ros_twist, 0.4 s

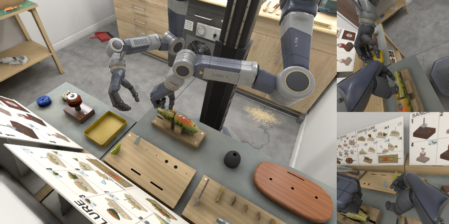R 482 -181 987, 0 75 -67, 100 0 0, 38, tips 15 20 124, 21 73 125, 4 73 125, -13 74 121, -28 76 110. L 413 -64 976, -5 23 -97, -22 95 23, 7, tips 15 -31 125, 15 -63 126, 7 -44 70, -10 -41 63, -21 -39 58. Base. Camera 878 237 1569, -56 -35 -75, -55 84 2

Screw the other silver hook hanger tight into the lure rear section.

right_twist: {linear: {x: 0.000, y: 0.000, z: 0.000}, angular: {x: 0.00, y: 0.00, z: 0.00}}
right_gripper: {position: 0.038}
right_thumb: {thumb_x: 0.000, thumb_y: 0.000, thumb_z: 0.000}
right_index: {index_x: 0.000, index_y: 0.000, index_z: 0.000}
right_middle: {middle_x: 0.000, middle_y: 0.000, middle_z: 0.000}
right_ring: {ring_x: 0.000, ring_y: 0.000, ring_z: 0.000}
right_little: {little_x: 0.000, little_y: 0.000, little_z: 0.000}
left_twist: {linear: {x: 0.001, y: 0.005, z: -0.009}, angular: {x: -0.23, y: -0.23, z: 2.04}}
left_gripper: {position: 0.007}
left_thumb: {thumb_x: 0.000, thumb_y: 0.000, thumb_z: 0.000}
left_index: {index_x: 0.000, index_y: 0.000, index_z: 0.000}
left_middle: {middle_x: -0.001, middle_y: 0.000, middle_z: 0.007}
left_ring: {ring_x: 0.000, ring_y: 0.000, ring_z: 0.003}
left_little: {little_x: 0.000, little_y: 0.000, little_z: 0.003}
cmd_vel: {linear: {x: 0.000, y: 0.000}, angular: {z: 0.000}}
